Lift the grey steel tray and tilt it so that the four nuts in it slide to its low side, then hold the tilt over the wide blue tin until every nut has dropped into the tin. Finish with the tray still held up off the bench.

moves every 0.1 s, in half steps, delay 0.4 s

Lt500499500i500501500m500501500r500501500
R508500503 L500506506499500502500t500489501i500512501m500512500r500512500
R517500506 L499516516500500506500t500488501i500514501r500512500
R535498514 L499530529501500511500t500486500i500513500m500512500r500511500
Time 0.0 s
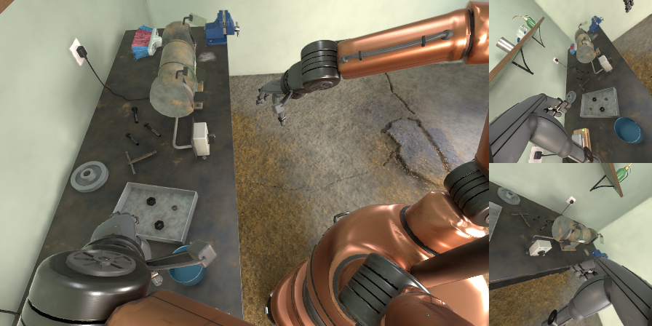C556 R515617369500600500442500581081t513490603i518589604m503590605r489590602e601547329 L460596274501600500558500419081t513510603i518411604m503411605r489410602e544548230

R554498520 L496544543501498517500t500488500i500511500m500512500r500512500
R570500525 L494558555502498520500t500488500i500512500m500512500r500512500
R580500531 L494568561502498520500t500487500i500512500m500512500r500512500
R586500533 L494572563504498520500t500492500i500507500m500509500r500509500
R588500534 L492574561508496520500t501488498i500506499m500503499r500507500
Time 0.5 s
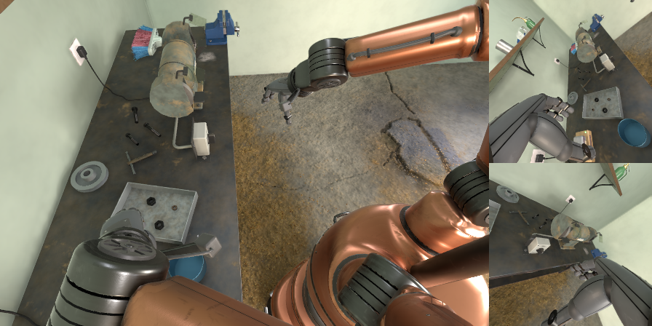C556 R520617371500600500442500581081t513490603i518589604m503590605r489590602e605546330 L459601278495600500558503419058t513496604i518427605m503424605r489423602e545548230

R582500532 L492570556509494516500t500497500i500503500m500505500r500505500
R575500527 L492564548508492513500t500498500
R568500525 L492562544509492511500t501488497i500508498m500505499
R571500528 L492564544511490512500t500495499i500504499m500502499
R573498527 L494566549511488510500t499503501i500498500m500499500
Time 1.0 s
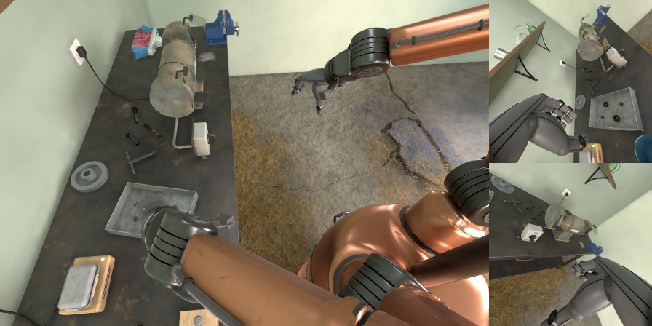C556 R542617380500600500442500581081t513490603i518589604m503590605r489590602e623543332 L457620294477597503559516421027t513479604i518441605m503438605r490440602e540547234

R573498527 L495570551514484509500t499507502m500499501e460496626
R568500529 L495578553514480509500i500497501
R554502522 L495588547515476505500
R534500511 L493586546515472505500
R518498504 L494584538513468504500
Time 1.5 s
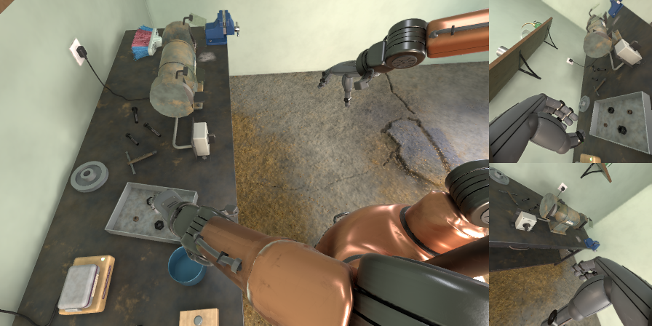C556 R562617387500600500442500581081t513490603i518589604m503590605r489590602e640544333 L454638307467594509564529429021t513476604i518444605m503442605r490442602e526548247

L496580532509468503500
R502500501 L497576527508468503500
R500500500 L497574522506466502500
L499570516502468501500
L501564511501472498500
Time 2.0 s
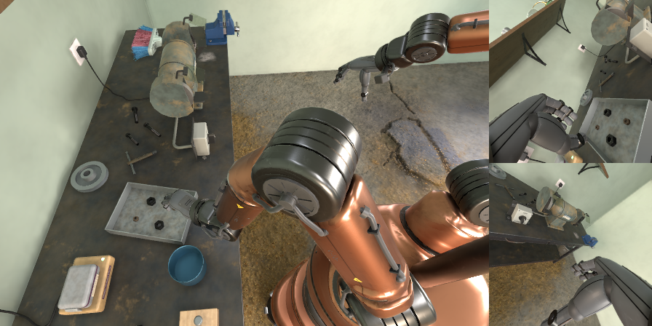C556 R573617391500600500442500581081t513490603i518589604m503590605r489590602e650546332 L452663320459591509580541455024t512479604i518442605m503442605r490442602e514560293

L500550506503478499500
L499534502500486500500
L500520500500492500500
Le507508511
hold
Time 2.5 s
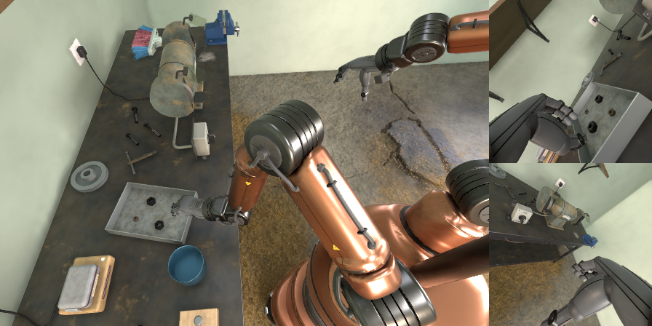C556 R573617391500600500442500581081t513490603i518589604m503590605r489590602e649546332 L451680323457590501588542478024t512479604i518442605m503442605r490442602e513574311

hold
hold
hold
L500510500
L503524499
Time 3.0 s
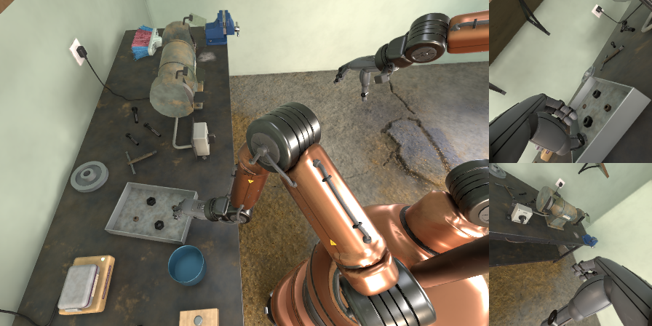C556 R573617391500600500442500581081t513490603i518589604m503590605r489590602e649546332 L451683323457590499589542483024t512479604i518442605m503442605r490442602e514580316

L503540499
L501550498
L500548500500498500500
L500540500
L502528501500500500500
L501516498t500495500i500505500m500505500r500505500
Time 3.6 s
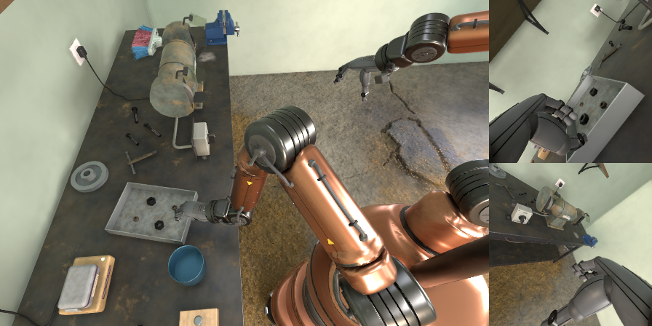C556 R573617391500600500442500581081t513490603i518589604m503590605r489590602e649546332 L451690323457590499589542483024t512479604i518442605m503442605r490442602e512587319

L501508498
L500504500t500495500i500505500m500505500r500506500
L500502500t500496500i500505500m500506500r500500499
L500502500t500496500i500505500m500506500r500499500
Lt500496500i500506500m500506500r500498500
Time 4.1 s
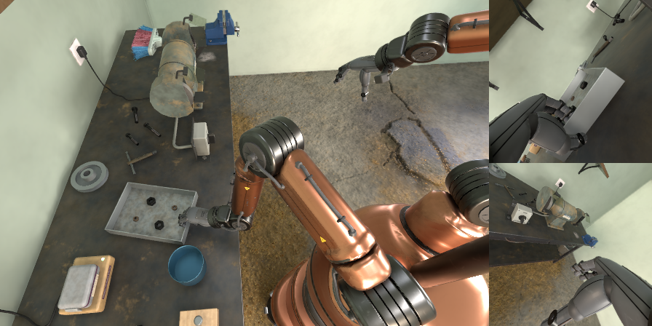C556 R573617391500600500442500581081t513490603i518589604m503590605r489590602e649546332 L451698323457590498589542483022t513478604i518443605m503443605r490443602e510593321

Lt500496500i500506500m500500499
L501500498t500496500i500506500
Lt500495500i500501500
Lt501493497i499507497m500503499r500501500
Lt503477489i499517492m500508497r500504499
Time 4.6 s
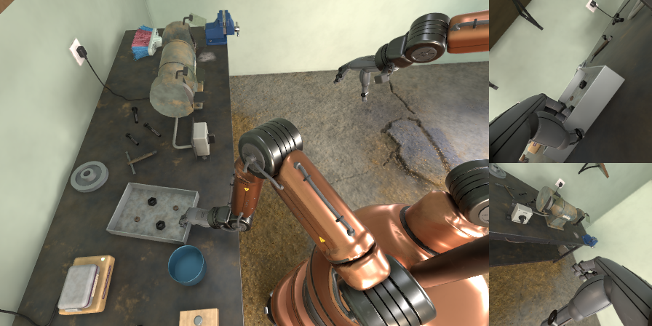C556 R573617391500600500442500581081t513490603i518589604m503590605r489590602e649546332 L451699323457590498589542483007t513471605i518451606m503451606r489445602e510594321

Lt505465477i498524487m501512495r501506498
Lt507462474i500525486m501511495r501506498
L500498500i501525486r500504499
Lt506465475i499526485m500511494
Lm499511494r500502500
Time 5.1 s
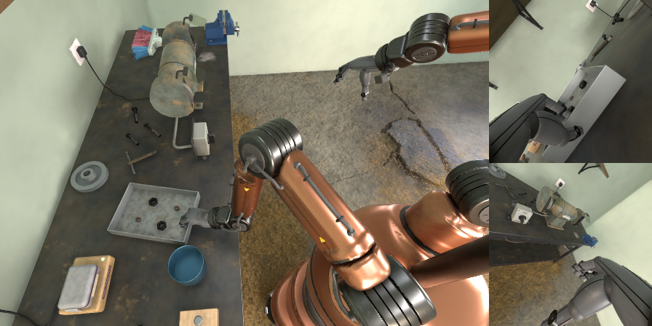C556 R572617391500600500442500581081t513490603i518589604m503590605r489590602e649546332 L451699323457590498589542483000t512466604i514455605m503454604r489447602e510594321

L499496502r500503499
hold
hold
hold
L503494499501500504500
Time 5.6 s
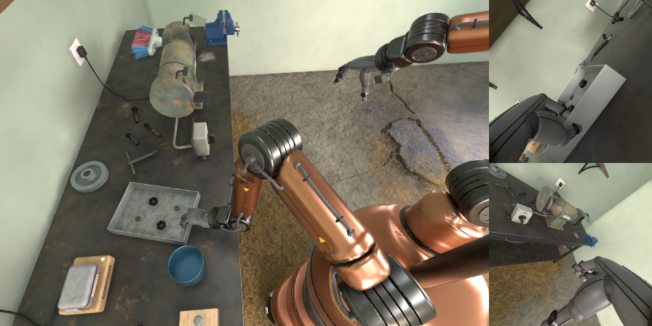C556 R572617391500600500442500581081t513490603i518589604m503590605r489590602e649546332 L451699323458591498589542483000t513464603i518455605m506454604r490451601e510594321

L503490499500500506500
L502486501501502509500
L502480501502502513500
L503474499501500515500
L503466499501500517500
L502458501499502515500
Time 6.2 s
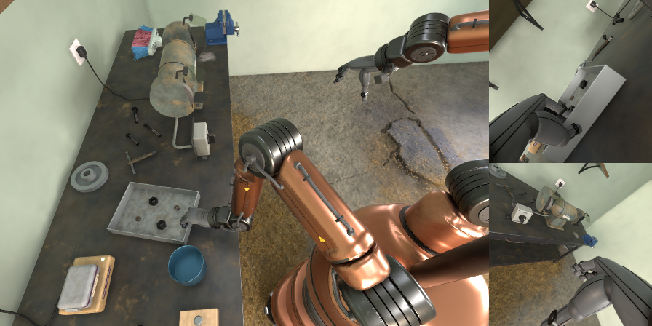C556 R572617391500600500442500581081t513490603i518589604m503590605r489590602e649546332 L451699323456590498589543483000t513465603i517455605m502455604r489452601e510594322

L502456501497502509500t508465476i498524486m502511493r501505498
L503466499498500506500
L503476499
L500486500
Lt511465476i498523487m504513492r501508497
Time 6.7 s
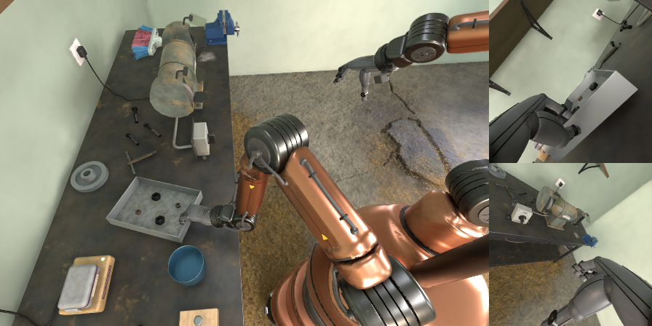C556 R572617391500600500442500581081t513490603i518589604m503590605r489590602e649546332 L451691323447585499584552482000t510465603i518456605m502454605r489450601e513592323

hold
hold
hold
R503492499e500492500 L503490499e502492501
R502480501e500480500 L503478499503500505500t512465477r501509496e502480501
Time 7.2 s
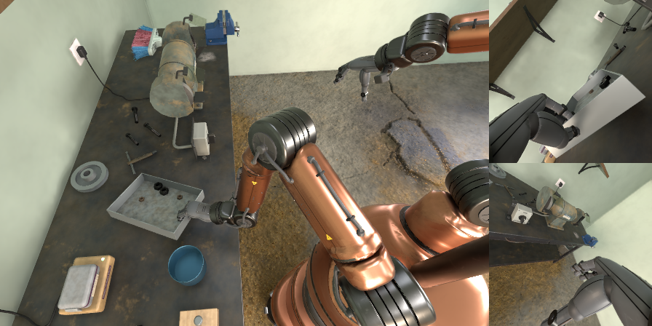C556 R572617391500600500442500581081t513490603i518589604m503590605r489590602e649546332 L451686323447585497583552481000t508465603i518456605m501453605r489448602e515587321

R500468500e499468502 L500464500e501468503
R501458498e502462501 L500454500e502458501
R501448498e504460499 L500444500e505448497
R503452499e503460499 L503448499e504452499
R503458499e500460500 L503456499t515465477i498522488m502514491r501511495e502458501
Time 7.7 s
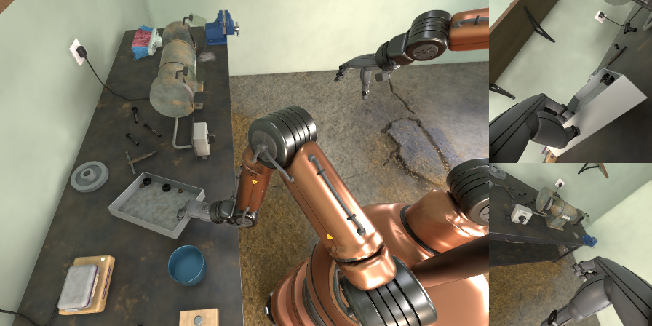C556 R572615391500600500442500581081t513490603i518589604m503590605r489590602e650545332 L451684323446584497583552481000t508465603i518456605m503453605r489447602e515585321

R502460501e500460500 L502458501e501462503
R500458500e500460500 L500456500e504460501
R501460498e500460500 L500458500e501462503
R503462499e500460500 L503460499e501462503
R503460499e500460500 L502458501e501462503
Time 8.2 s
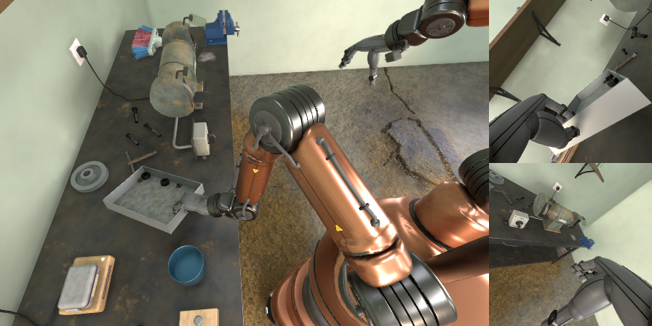C556 R573603391500600500442500581081t513490603i518589604m503590605r489590602e650534332 L451672323446584497583552481000t508466603i518456605m502453605r490447602e515573321

R501460498e500460500 L500458500t516464476r501509496e503460503
R501460498e499460502 L500456500e503460503
R500460500e499460502 L503456499e504460501
R502462501e500460500 L503458499e501462503
R503464499e498460499 L502462501e501464503
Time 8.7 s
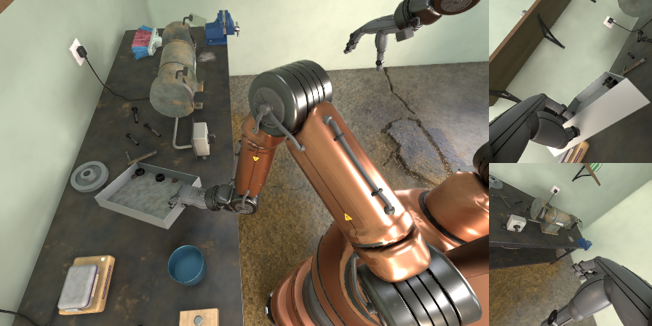C556 R572592391500600500442500581081t513490603i518589604m503590605r489590602e650523332 L451662323447584497583552481000t508466603i518456605m501453605r489447602e515562321

R503472499e496460501 L500470500e500472506
R501484498e497472503 L500480500e500484506
Re497488501 Le501496504
Lt517464476m503514490r501510495
hold
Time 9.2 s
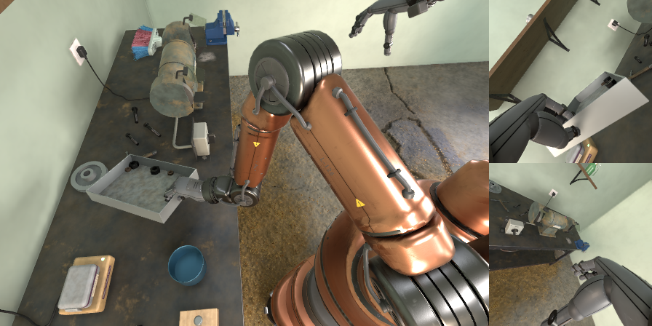C556 R572582391500600500442500581081t513490603i518589604m503590605r489590602e650512332 L451651323446584497583552481000t508466603i518456605m501453605r489447602e515552321

L503494499
hold
L501492498504500501500
R502498501 L501486498503500497500
L500476494503498492500
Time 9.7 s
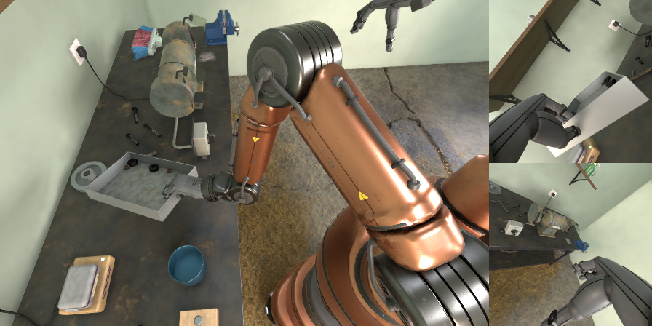C556 R572580391501600500442500581081t513490603i518589604m503590605r489590602e649509332 L451649323446584497583552481000t510466603i518456605m505454604r490448602e515550321

L503468492501498485500
L504456489496496482500
L506442483487494483500
L508436477478492484500
L511438474473492485500
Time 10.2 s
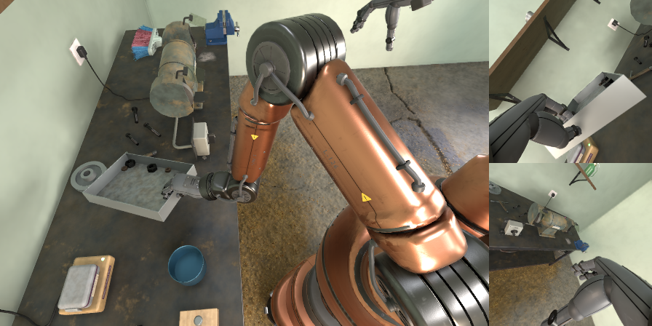C556 R572580391500600500442500581081t513490603i518589604m503590605r489590602e649509332 L451647323451587497586548482000t511466603i518455605m506454604r490448601e514546319

L513446473471492486500e571466507
L513454473471490486500m498514490e578484526
L513456475475492487500e564492522
L511458474477494488500e525480487
L510460472475494487500e489468456
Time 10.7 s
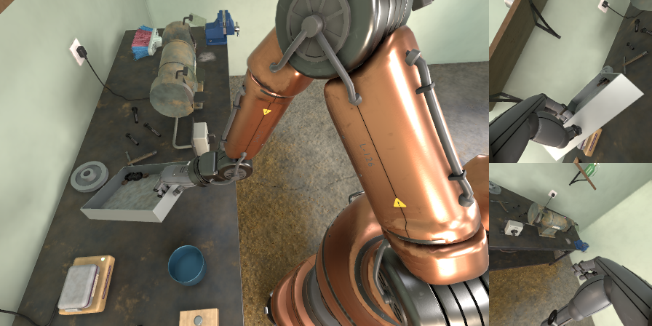C556 R572580391500600500442500581081t513490603i518589604m503590605r489590602e649509332 L454634317470594481595527481000t512466603i518455605m506454604r490449601e523528309

L512462464473494485500e475468443
L515464461472496484500e477474448
L519466462470498483500e484482459
L518466464470500483500e489490471
L518470464470504483500e493492477
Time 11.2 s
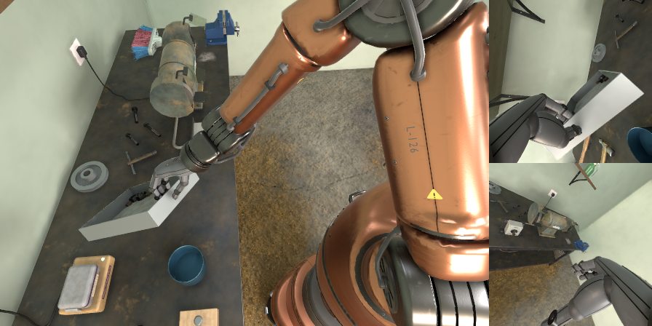C556 R573580392500600500442500581081t513490603i518589604m503590605r489590602e649509332 L458623309487590457598506484000t512466603i518456605m505454604r490449601e533522308

L518474464470506483500i498521489m499515490r501510495e491496484
L516480465470508483500e496500494
L515484467469510485500
L517490470470512488500
L516494472470514488500i498519490
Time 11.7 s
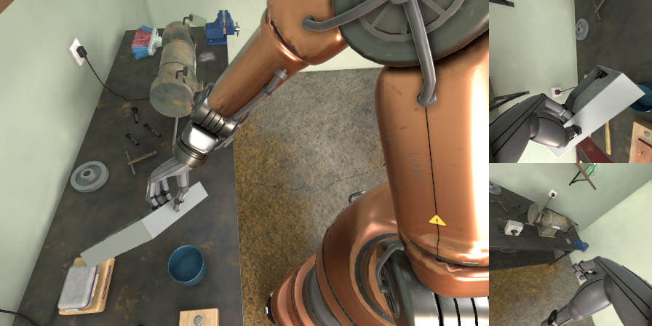C556 R572580391500600500442500581081t513490603i518589604m503590605r489590602e649509332 L463615298504575434598483486000t512466603i518457605m505454604r490448601e529516296

L512498477473514491500
L510500482477512492500
L508500488483510494500
L505498491486506497500
L504498495
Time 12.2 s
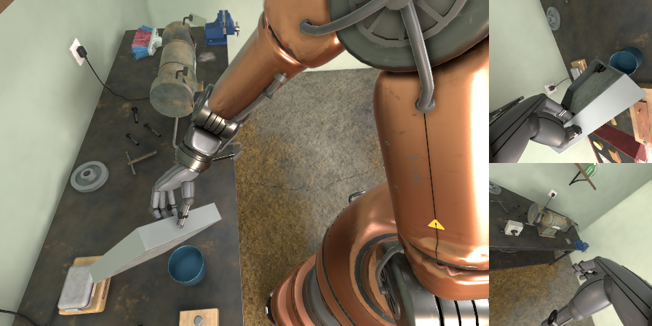C556 R572580391500600500442500581081t513490603i518589604m503590605r489590602e649509332 L467611289507553416591463484000t512466603i518458605m505454604r490448601e528516295

L503498499497502501500
hold
Li498517490m500516489r500510494
hold
L504498493497502501500
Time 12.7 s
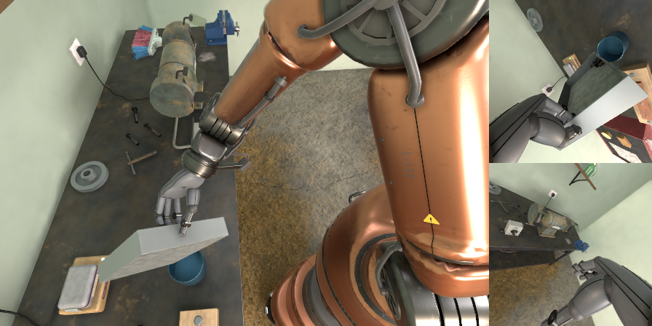C556 R572580391500600500442500581081t513490603i518589604m503590605r489590602e649509332 L469611285503540408587454483000t512466603i518458605m505454604r491448601e528518298

L510498482492504499500i498516491m501515490r500509495
L511506472485504495500
L513514467480504491500
L510520472476504490500
L504520480474502489500
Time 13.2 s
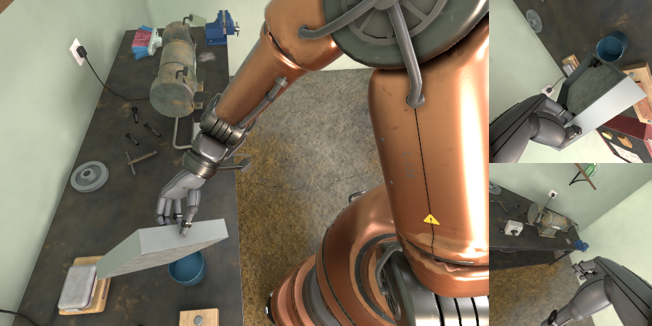C556 R572580391500600500442500581081t513490603i518589604m503590605r489590602e649509332 L469611285502539408587453482000t512466603i518458604m503454604r490449600e528518297

L499518491473500491500
L496514499473500493500
L496510507472500495500e494544549
L496504513473500497500e497544546
L496502520473500499500e498544544
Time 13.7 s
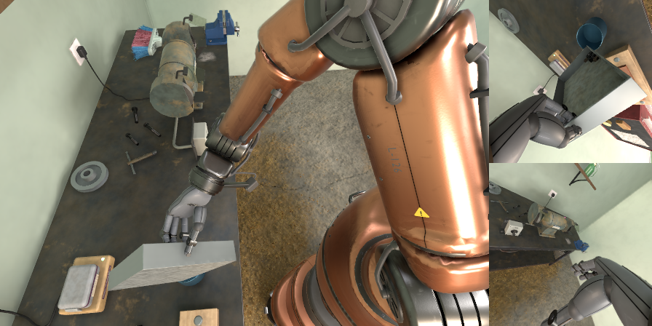C556 R572580391500600500442500581081t513490603i518589604m503590605r489590602e649509332 L472615277502521402581442489000t512466603i518459604m504454604r490449600e525522303

L496500518471500499500e499546542
L497500516473502499500t514463474i498515492m501515490r500506497e502544537
L499500516477502501500e504540531
L500500513482502502500e502530524
L499500508489502503500e503520516
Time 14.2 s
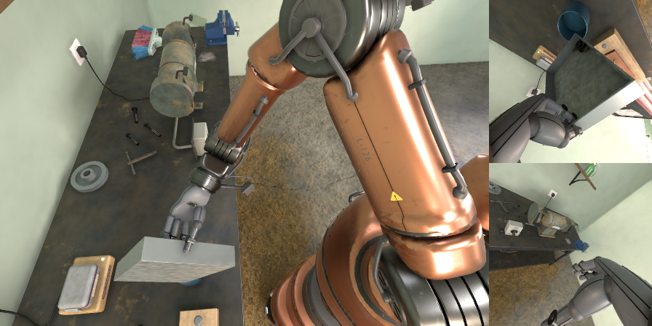C556 R572580391500600500442500581081t513490603i518589604m503590605r489590602e649509332 L470617279502495400576436505000t512467604i518459604m504454603r490450599e523534315

L499498504493502502500e503510509
hold
hold
Lr501504499
hold
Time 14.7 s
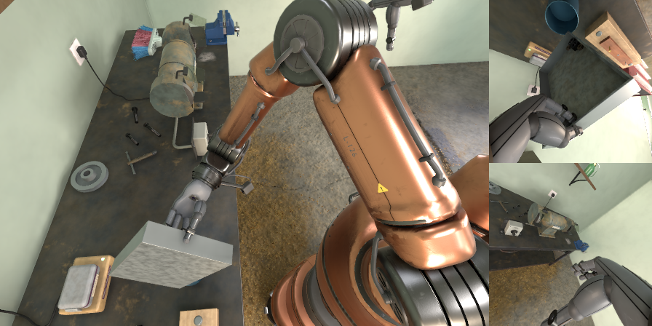C556 R572580391500600500442500581081t513490603i518589604m503590605r489590602e649509332 L470617283500477403576436516000t513467604i518459604m503454603r490452598e523543322

hold
L503498499
hold
hold
hold
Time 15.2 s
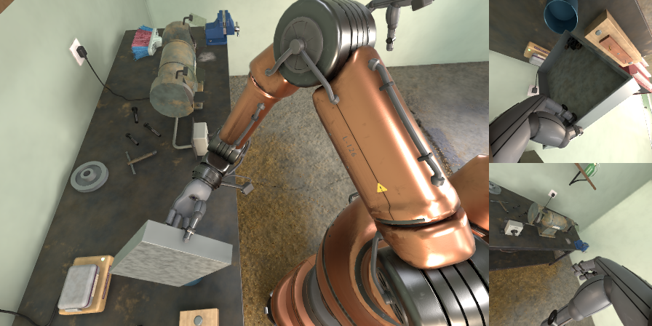C556 R572580391500600500442500581081t513490603i518589604m503590605r489590602e649509332 L469617284500475403575436516000t513467604i518459604m503454603r490452598e523544323

L501498498497500503500
L501498498492502504500
L500500500489504503500
L501504503487506502500
L501506503484508503500
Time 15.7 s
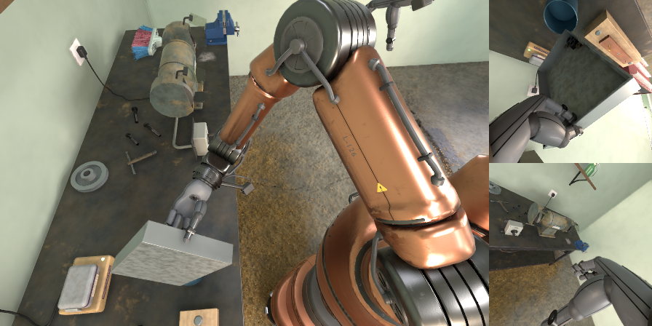C556 R572580391500600500442500581081t513490603i518589604m503590605r489590602e649509332 L470617283500476403575436516000t513467604i518459604m503454603r490452598e523544323

L503508505484510503500
L503506509484512503500
L506504515484510503500
L507504517486510504500
L507504517485510506500
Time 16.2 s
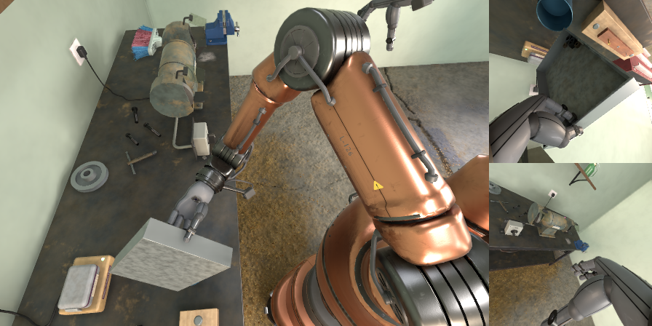C556 R572580391500600500442500581081t513490603i518589604m503590605r489590602e649509332 L469618284496466406577438519000t513467604i518459604m503454603r490452598e524549326

L509504518485510506500
L511504518485510506500t512462473
L511506518485510506500
L511506518483510507500
L513506519483510507500e525538519
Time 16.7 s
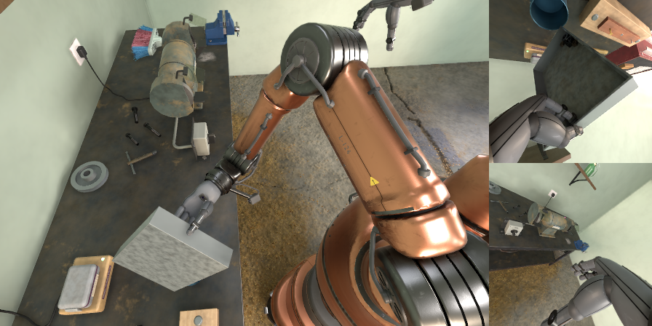C556 R572580391500600500442500581081t513490603i518589604m503590605r489590602e649509332 L470620289486452413580443519000t514467604i518459604m503454603r490453598e528557332

L513508517485510506500e526536517
L512508515487508506500
L513506513489506507500
L509504510492506506500
L504502506494504504500
